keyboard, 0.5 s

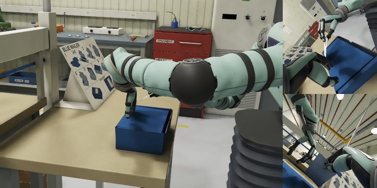R 51 299 996, -87 49 -2, -49 -87 9, 0, tips 13 36 105, 18 46 105, 3 44 106. L -22 338 906, 0 100 1, -17 1 -99, 31, tips 12 -18 104, 18 -61 105, 4 -61 106. Base. Camera 1255, 1 29 96, 100 -4 0

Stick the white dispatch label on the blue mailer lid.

R> d16 f35 s3 j4 L> a1 r4 s1
